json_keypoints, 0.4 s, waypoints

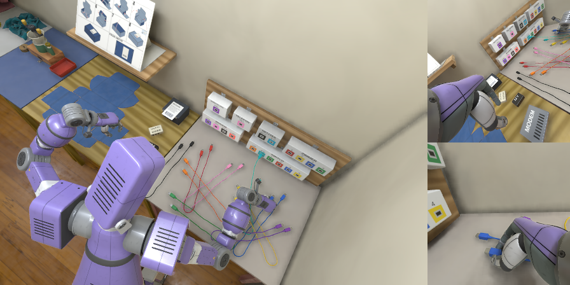R 466 -586 13, 55 -27 -79, -44 -90 0, 4, tips 16 33 123, 16 60 124, 7 44 64, -10 42 57. L 458 220 263, 0 -1 -100, -82 57 -1, 15, tips 15 -25 124, 15 -68 125, 6 -43 75, -10 -40 67. Base. Camera -33 -281 1251, 51 5 -86, 27 -96 10
{"right": {"points": [399.8, -553.7, 107.5, 471.3, -575.5, 12.8, 460.8, -596.9, 12.8], "thumb": [16.4, 32.9, 123.1], "index": [16.0, 60.0, 124.2], "middle": [6.6, 43.6, 64.4], "ring": [-10.0, 41.6, 57.1]}, "left": {"points": [458.2, 220.5, 383.3, 443.9, 229.7, 263.2, 472.9, 209.4, 263.4], "thumb": [15.0, -25.3, 124.4], "index": [15.1, -68.0, 125.3], "middle": [6.2, -43.3, 74.6], "ring": [-10.0, -40.1, 66.5]}, "base": [0.0, 0.0, 0.000]}

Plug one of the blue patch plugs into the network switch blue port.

{"right": {"points": [399.8, -553.8, 112.6, 470.4, -577.2, 17.8, 461.6, -595.2, 17.9], "thumb": [16.4, 45.3, 120.1], "index": [18.0, 47.8, 120.3], "middle": [6.6, 44.6, 63.1], "ring": [-10.0, 42.3, 56.3]}, "left": {"points": [458.4, 220.2, 383.3, 443.9, 229.6, 263.2, 473.2, 209.2, 263.4], "thumb": [15.2, -24.6, 124.7], "index": [15.6, -68.3, 125.8], "middle": [6.1, -43.1, 74.5], "ring": [-10.0, -40.0, 66.6]}, "base": [0.2, -0.1, 0.000]}
